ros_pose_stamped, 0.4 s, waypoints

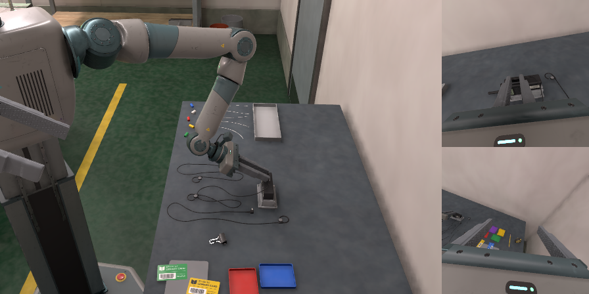R 552 -33 642, 54 71 -45, 83 -51 20, 128. L 318 648 84, 53 69 -49, 79 -62 -1, 22. Camera 1092 -117 1013, -64 48 -60, 59 81 1
right_pose: {position: {x: 0.5524, y: -0.0330, z: 0.6424}, orientation: {x: -0.715, y: -0.461, z: -0.495, w: 0.177}}
right_gripper: {position: 0.1280}
left_pose: {position: {x: 0.3182, y: 0.6476, z: 0.0841}, orientation: {x: -0.777, y: -0.375, z: -0.453, w: 0.225}}
left_gripper: {position: 0.0218}

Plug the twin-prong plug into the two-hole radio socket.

right_pose: {position: {x: 0.5543, y: -0.0307, z: 0.6420}, orientation: {x: -0.715, y: -0.461, z: -0.495, w: 0.177}}
left_pose: {position: {x: 0.3193, y: 0.6470, z: 0.0858}, orientation: {x: -0.783, y: -0.374, z: -0.446, w: 0.218}}
left_gripper: {position: 0.0000}
